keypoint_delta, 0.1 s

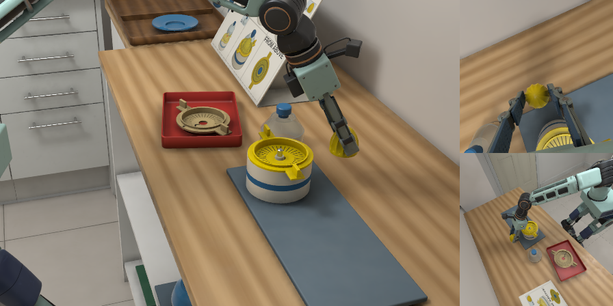R 225 568 1023, 47 88 6, 14 -1 -99, 52. Camera 1526, 1 51 86, 100 -2 0

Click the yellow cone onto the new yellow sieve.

R466465489499500490497500509
